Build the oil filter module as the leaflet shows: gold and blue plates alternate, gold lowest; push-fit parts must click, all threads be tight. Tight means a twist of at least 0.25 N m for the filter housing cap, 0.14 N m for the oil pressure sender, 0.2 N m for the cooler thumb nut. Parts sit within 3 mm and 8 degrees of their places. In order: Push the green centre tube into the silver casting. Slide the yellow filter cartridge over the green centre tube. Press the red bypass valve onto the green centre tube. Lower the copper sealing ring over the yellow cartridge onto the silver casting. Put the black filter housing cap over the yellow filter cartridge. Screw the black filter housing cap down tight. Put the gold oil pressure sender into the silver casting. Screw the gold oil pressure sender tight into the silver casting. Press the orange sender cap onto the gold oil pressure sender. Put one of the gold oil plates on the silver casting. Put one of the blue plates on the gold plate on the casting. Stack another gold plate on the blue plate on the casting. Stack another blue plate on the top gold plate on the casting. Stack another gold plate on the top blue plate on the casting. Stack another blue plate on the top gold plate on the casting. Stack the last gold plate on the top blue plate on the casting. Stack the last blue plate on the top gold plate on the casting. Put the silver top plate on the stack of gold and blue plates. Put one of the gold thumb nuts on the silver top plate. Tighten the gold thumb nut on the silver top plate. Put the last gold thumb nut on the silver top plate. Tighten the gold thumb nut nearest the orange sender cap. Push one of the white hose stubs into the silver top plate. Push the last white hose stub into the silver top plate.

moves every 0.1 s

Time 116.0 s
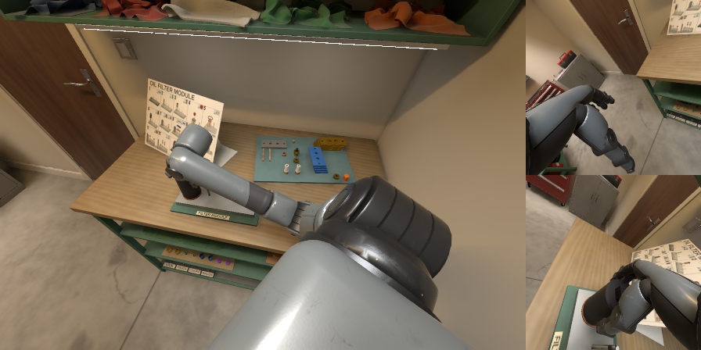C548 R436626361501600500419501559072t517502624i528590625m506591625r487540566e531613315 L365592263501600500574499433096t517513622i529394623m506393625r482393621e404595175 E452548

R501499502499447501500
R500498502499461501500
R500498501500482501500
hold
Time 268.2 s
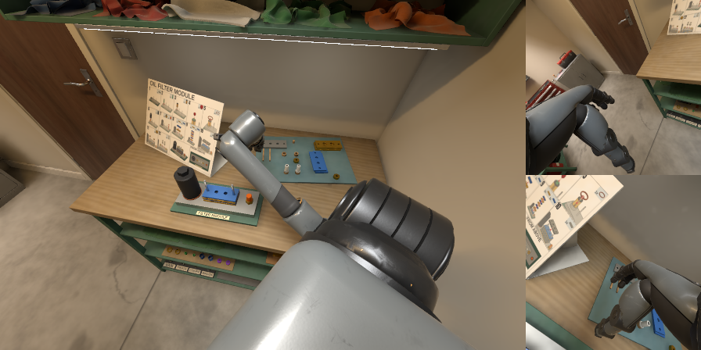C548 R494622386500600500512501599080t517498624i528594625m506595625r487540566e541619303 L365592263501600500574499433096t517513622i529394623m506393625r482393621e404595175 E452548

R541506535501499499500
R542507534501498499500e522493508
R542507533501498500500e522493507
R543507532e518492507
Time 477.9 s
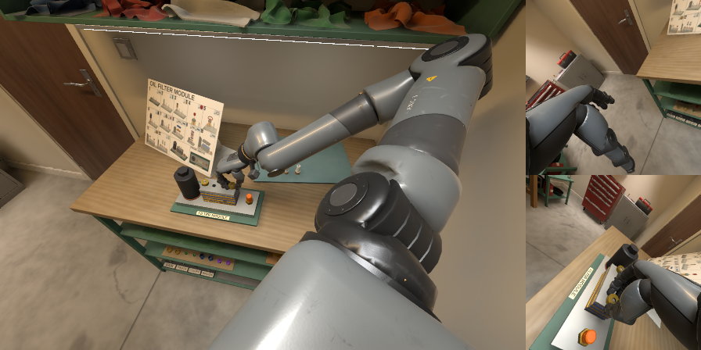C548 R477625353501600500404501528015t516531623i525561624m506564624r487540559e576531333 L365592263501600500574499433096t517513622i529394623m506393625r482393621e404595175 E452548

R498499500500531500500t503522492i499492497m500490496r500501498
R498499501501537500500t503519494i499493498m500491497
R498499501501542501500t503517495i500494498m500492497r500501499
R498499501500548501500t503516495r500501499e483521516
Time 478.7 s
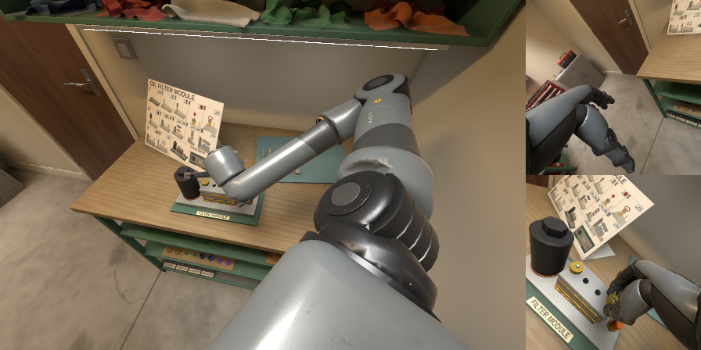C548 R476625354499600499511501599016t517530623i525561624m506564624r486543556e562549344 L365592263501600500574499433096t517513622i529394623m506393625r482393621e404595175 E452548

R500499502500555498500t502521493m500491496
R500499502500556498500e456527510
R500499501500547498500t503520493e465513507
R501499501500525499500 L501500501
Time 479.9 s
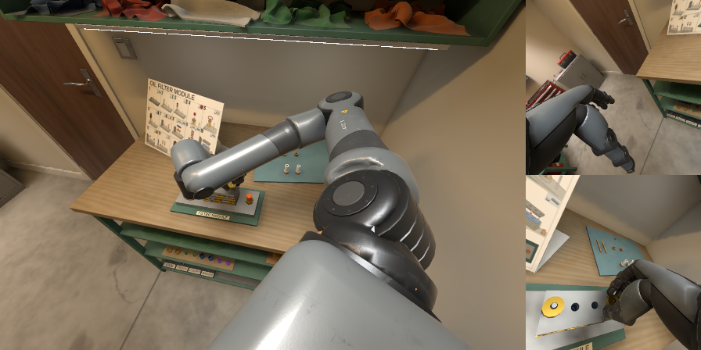C548 R476625355500600500568500573020t517528624i525563624m506566624r486543556e545559349 L366592263501600500574499433096t517513622i529394623m506393625r482393621e404595175 E452548

R499500499499456500500t500498500i500503500m500503500
R501500497500446500500t500497500i500503500 L500499499
R501500497500444500500i500503500m500501500r500500501
R501500497500444500500
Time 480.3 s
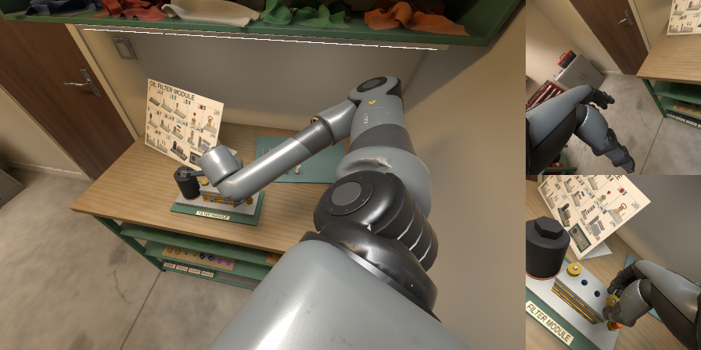C548 R475625354500600500507500600026t517525624i525566624m506569625r486543556e559551345 L365592263501600500574499433096t517513622i529394623m506393625r482393621e404595176 E452548

R501500498500444501500i500502500r500499504 L500500500
R501500498500444501500i500502500r500499505
R501500498500445501500r500499505
R501500498499453501500r500499505
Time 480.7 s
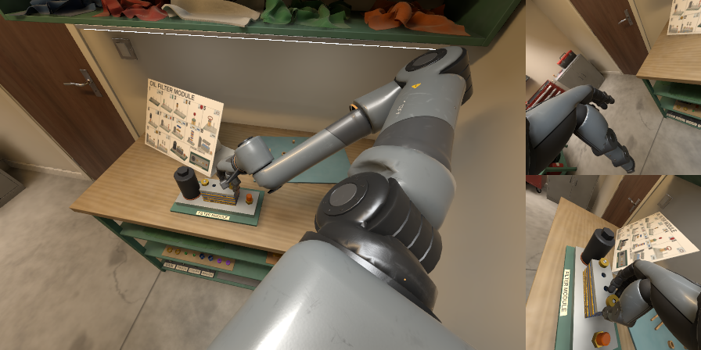C548 R476625353501600501425500567027t516525624i525568624m506568625r487541562e573536336 L365592263501600500574499433096t517513622i529394623m506393625r482393621e404595175 E452548

R502500500499461500500m500501500r500499505
R501500500499465500500
R501499501499469501500
R501499501500473501500
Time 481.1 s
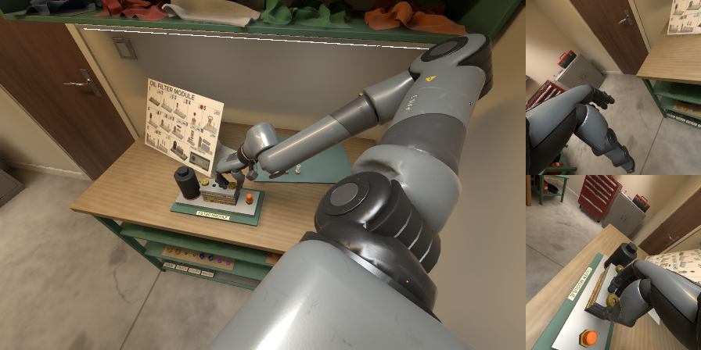C548 R477625353500600500403500523028t516525624i525569624m506569625r487541566e576531333 L365592263501600500574499433096t517513622i529394623m506393625r482393621e404595175 E452548

R501500501500475500500
R500500500500476500500
R500500499500475500500
R501500499500472500500
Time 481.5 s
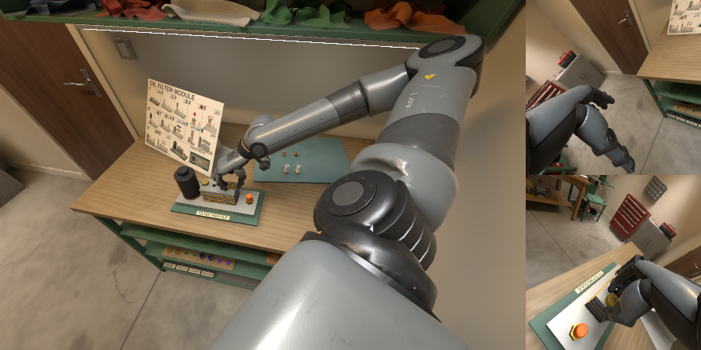C548 R477625354500600501401500486028t516525624i525569624m506569625r487541566e574532335 L365592263501600500574499433096t517513622i529394623m506393625r482393621e404595175 E452548

R501499499499470500500
R500499499499469500500e485507512
R500500499499477500500
R500499500500489499500
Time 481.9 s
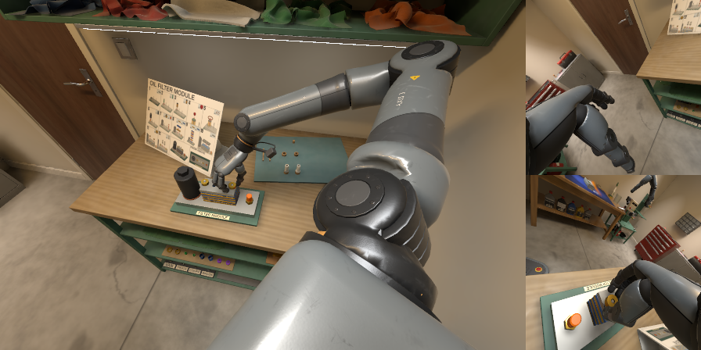C548 R477625353499600500413499451028t516525624i525569624m506569625r487541566e569534338 L365592263501600500574499433096t517513622i529394623m506393625r482393621e404595175 E452548

R501500499500497499500
hold
Rt500501500
R500501500500501500500t500506500i500496500m500495500
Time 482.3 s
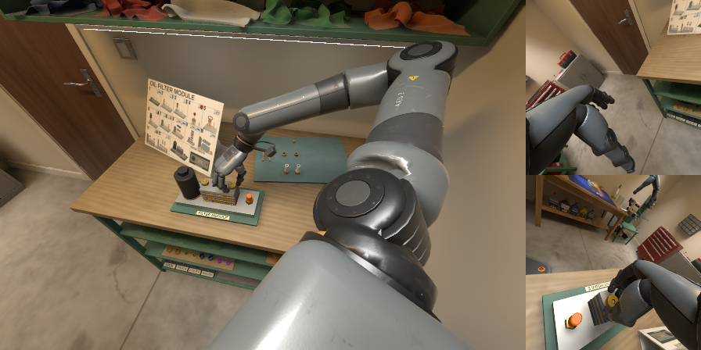C548 R477625354500600500413500451027t517525624i525568624m506569625r487541566e568535339 L365592263501600500574499433096t517513622i529394623m506393625r482393621e404595175 E452548

R500501501500503500500
R500500500500503500500t501500500i500496500m500495500
R500500499500503500500t500502499i500501500m500499500
R500500500500510500500t501512497i500496499m500496498r500500499
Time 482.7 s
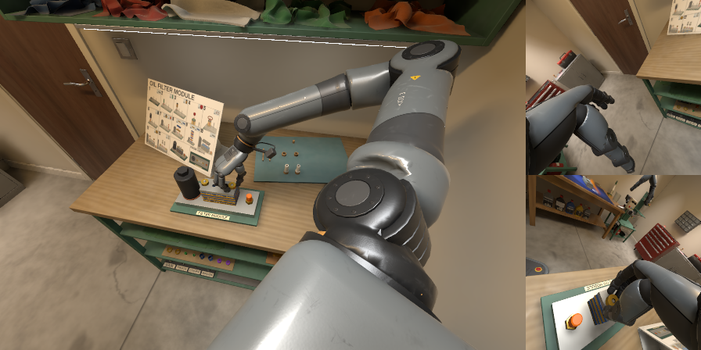C548 R477625354500600500410500456021t517527624i525565624m506564625r487541566e569534338 L365592263501600500574499433096t517513622i529394623m506393625r482393621e404595175 E452548

R500500500500520499500t502524492i499491497m500491496r500500497
R500500499500527499500t504534486i499485495m500485493
R499500500500529500500t505534486i499485495m500485493r500500497
R499500500501527501500t504529489i499487496m500485494r500500497
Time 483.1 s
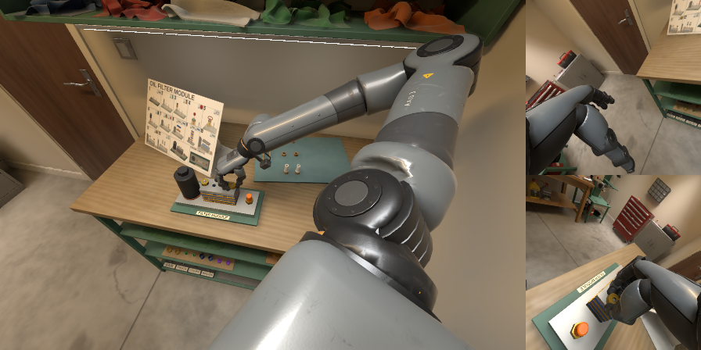C548 R477625354501600500400501493015t516532623i525562624m506564624r487541563e573532335 L365592263501600500574499433096t517513622i529394623m506393625r482393621e404595176 E452548

R498499501501525501500t503524491i499490497m500487495
R498499501500524500500r500500497
R498499501500524500500t503523491i499491497m500488495
R498500501500526501500t503521492i499492497m500489495r500501497
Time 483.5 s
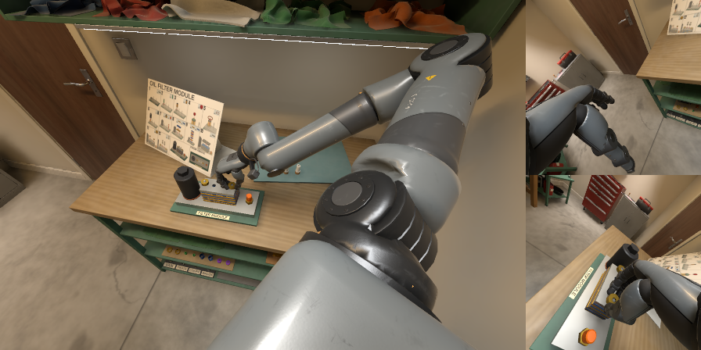C548 R477625353501600500404501529015t516531623i525562624m506564624r487541559e575531333 L365592263501600500574499433096t517513622i529394623m506393625r482393621e404595175 E452548

R498500501500531501500t503519494i499493498m500490496
R498499501500537501500t503518494i500494498r500501498
R498499501501542500500m500491496r500501498
R498500501500548500500t502517494
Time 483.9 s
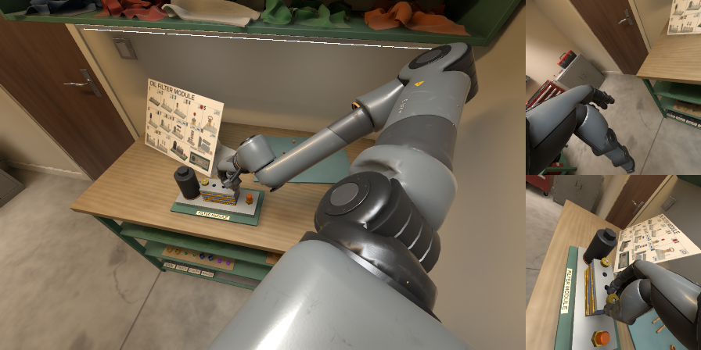C548 R476625353500600500435500576016t517531623i525562624m506564624r487542557e574535335 L365592263501600500574499433096t517513622i529394623m506393625r482393621e404595175 E452548

R498499502500553500500t502518494e475529522
R499499502500555500500t502520493i499493498m500490496
R499499502501555499500t503522492i499492497m500489495
R499499502500555499500e455530520
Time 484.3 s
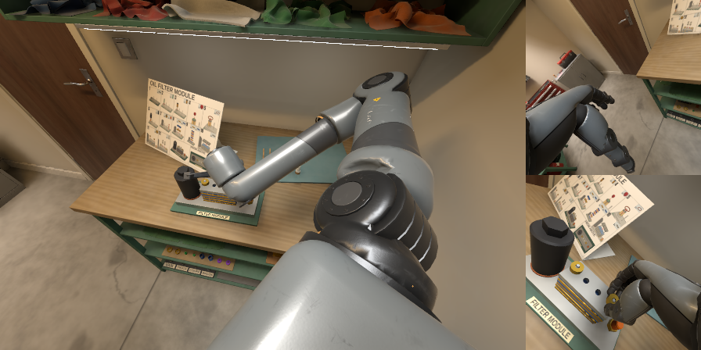C548 R476625354499600500511500599016t516531623i525562624m506564624r486542556e561548344 L365592263501600500574499433096t517513622i529394623m506393625r482393621e404595175 E452548

R500499503500555499500 L501500501
R501499502500556498500t503523492
R501499501500547498500
R501499501500525499500
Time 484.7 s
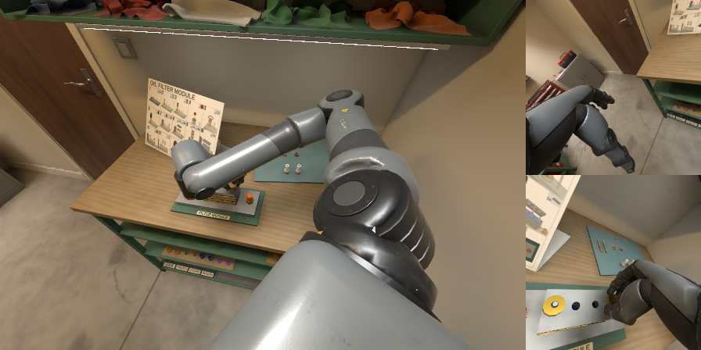C548 R476625354500600501574500567015t516531623i525562623m506564624r486542556e546559349 L366592263501600500574499433096t517513622i529394623m506393625r482393621e405595175 E452548

R501499500499508499500
hold
hold
R501499500500498500500t502514496i500496499m500493498
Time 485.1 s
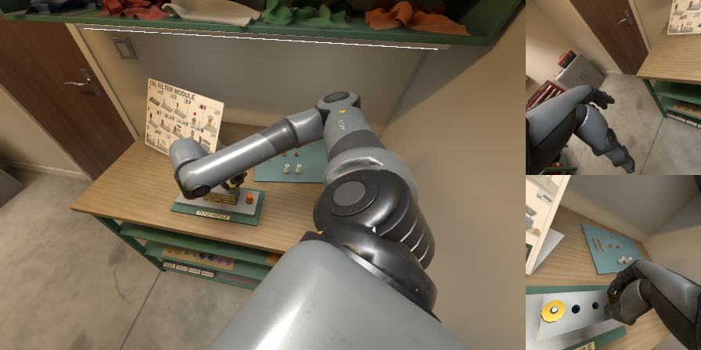C548 R476625354500600500576500565015t516531623i525562623m506564624r486542556e544560349 L366592263501600500574499433096t517513622i529394623m506393625r482393621e404595175 E452548

R501499500500497500500t500502500i500499500m500499500
R501499500499496500500t500499500i500501500m500501500
R501499500499493499500t500499500i500501500m500501500
R500500499500475500500t500499500i500502500m500502500 L500500499
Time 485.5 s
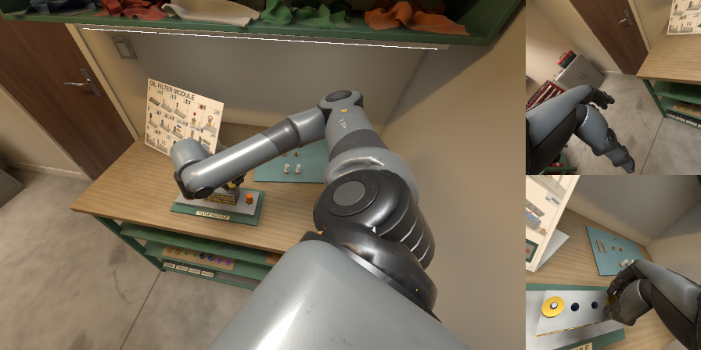C548 R476625355500600500568500573020t516528624i525563624m506565624r486542556e545559349 L366592263501600500574499433096t517513622i529394623m506393625r482393621e404595175 E452548

R499500498500456500500t500499500i500503500m500503500e529481495
R501500497500446500500t500498500m500503500 Le500499500
R502500497500444500500t500498499i500501500
R501501497499444500500t500499499m500500499
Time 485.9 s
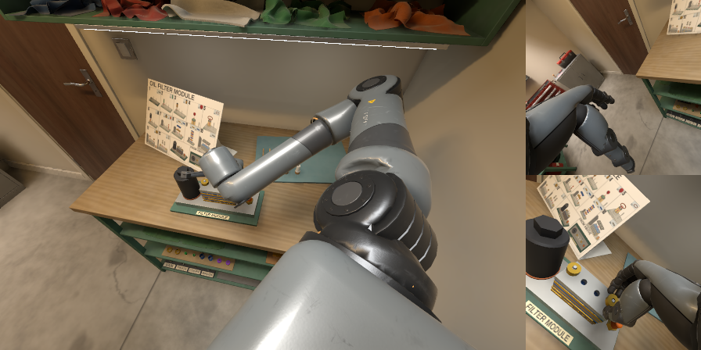C548 R475625354500600501497499600025t516526623i525566624m506569624r486542556e559550345 L365592263501600500574499433096t517513622i529394623m506393625r482393621e404595175 E452548

R500500498499444501500t500499500i500501500m500500499r500499504
R501501498499444501500i500502500m500500501r500499505
R501500498500445501500i500502501m500501501r500498506 L499500500
R501499499500452501500i500502501r500499505
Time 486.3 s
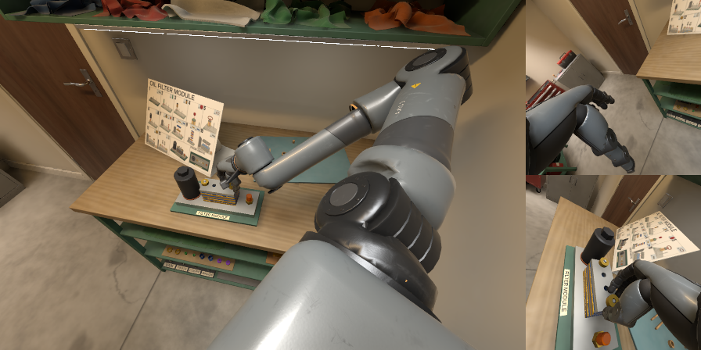C548 R476625354501600501425500567027t516525623i525568624m506569625r487541562e573536336 L365592263501600500574499433096t517513622i529394623m506393625r482393621e404595175 E452548

R502500499499461501500r500499505
R501500500499465500500t501500500i500501500
R500499501499469500500r500500502 L500500500
R500499501500473501500
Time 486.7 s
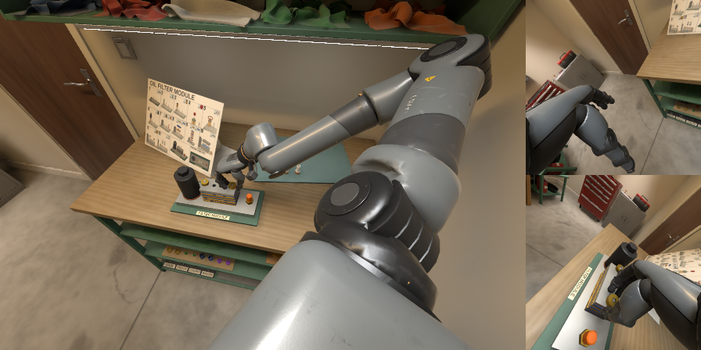C548 R476625353501600500403501523027t517525624i526569625m506569625r487540566e576532333 L365592263501600500574499433096t517513622i529394623m506393625r482393621e404595175 E452548

R501499500500475501500
R501500500500476500500
R501500500500475500500
R501500499500472500500
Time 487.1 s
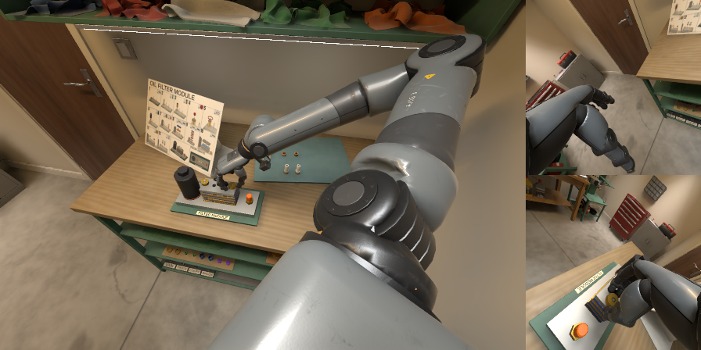C548 R477625354500600501400500492028t517525624i526569625m506569625r487540566e574532335 L365592263501600500574499433096t517513622i529394623m506393625r482393621e404595175 E452548

R500500499499470500500
R500499499499469499500e485506512
R500499499499477499500
R500499500500489500500
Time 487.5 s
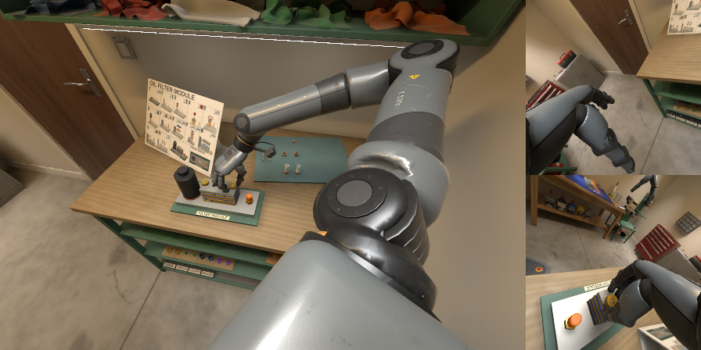C548 R477625353500600500413500451028t517525624i526569625m506569625r487540566e568534338 L365592263501600500574499433096t517513622i529394623m506393625r482393621e404595175 E452548

hold
hold
hold
hold
